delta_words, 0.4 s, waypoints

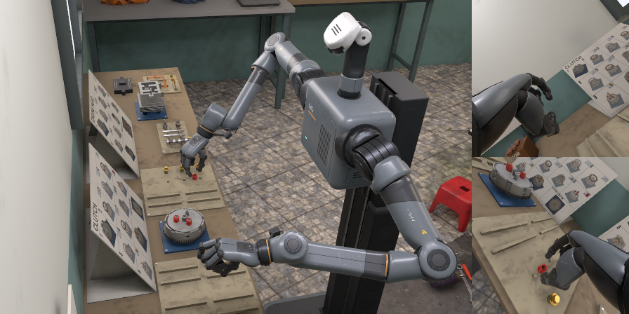R -112 1115 1579, 1 100 -1, -79 0 -61, 17, tips 17 23 123, 26 69 125, 6 44 75, -13 40 67. L -35 956 936, -65 75 -4, 75 66 5, 13, tips 17 -26 108, 26 -67 110, 6 -44 75, -13 -40 67. Base. Camera 1154, 2 55 83, 100 -4 0

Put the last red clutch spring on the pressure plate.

R down 17 away 1 tipaway 0 open 1t499500500i500500500m500500500r500500499 L right 0t500500500i500500500m500500500r500500499
